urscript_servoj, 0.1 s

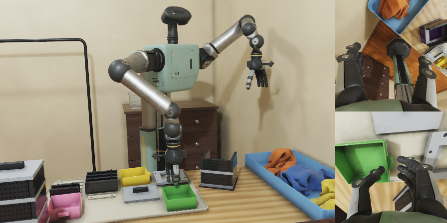R joints 83 62 -121 96 -53 -7 -23, 448 -404 77, 0 1 -100, -83 55 1, 29, tips 0 -24 145, 23 22 147, 0 22 147, -23 22 147. L joints 138 36 -125 114 -71 32 -108, 482 202 445, 0 0 -100, 0 -100 0, 126, tips 0 76 145, 23 -74 147, 0 -74 147, -23 -74 147. Torso joints 842. Base. Camera 1373 -1314 607, -71 68 -17, 69 72 -3
servoj([1.4517, 1.0783, -2.1125, 1.6821, -0.9215, -0.1157, -0.4054]) # right
rq_move(197) # right
set_thumb([0.000, -0.024, 0.145]) # right
set_index([0.023, 0.022, 0.147]) # right
set_middle([0.000, 0.022, 0.147]) # right
set_ring([-0.023, 0.022, 0.147]) # right
servoj([2.4088, 0.6224, -2.1880, 1.9876, -1.2379, 0.5671, -1.8908]) # left
rq_move(0) # left
set_thumb([0.000, 0.076, 0.145]) # left
set_index([0.023, -0.074, 0.147]) # left
set_middle([0.000, -0.074, 0.147]) # left
set_ring([-0.023, -0.074, 0.147]) # left
set_torso([0.842])
set_base([0.000, 0.000, 0.0000])

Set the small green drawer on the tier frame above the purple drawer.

servoj([1.4417, 1.0705, -2.1126, 1.6681, -0.9121, -0.1141, -0.4086]) # right
servoj([2.4084, 0.6218, -2.1883, 1.9863, -1.2379, 0.5675, -1.8915]) # left
set_base([0.000, 0.000, 0.0002])
